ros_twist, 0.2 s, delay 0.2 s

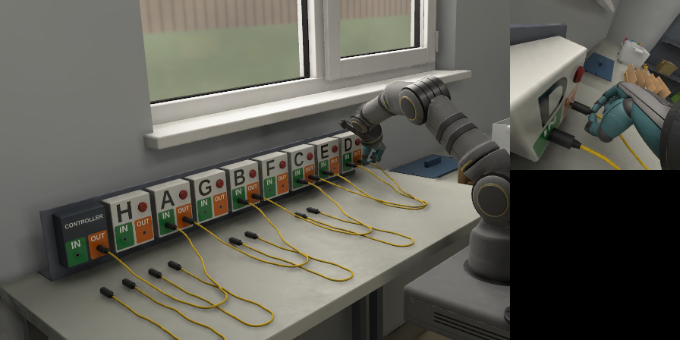R 597 -297 47, 41 -5 -91, -13 -99 0, 0, tips 14 30 90, 16 44 91, 6 38 53. Base. Camera -387 1072 487, 71 -66 -25, -69 -72 -6

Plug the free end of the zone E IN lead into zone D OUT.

twist: {linear: {x: 0.008, y: 0.001, z: 0.001}, angular: {x: 0.00, y: 0.00, z: 0.00}}
gripper: {position: 0.001}
thumb: {thumb_x: 0.000, thumb_y: 0.000, thumb_z: 0.000}
index: {index_x: 0.000, index_y: 0.000, index_z: 0.000}
middle: {middle_x: 0.000, middle_y: 0.000, middle_z: 0.000}
cmd_vel: {linear: {x: -0.002, y: 0.000}, angular: {z: 0.00}}
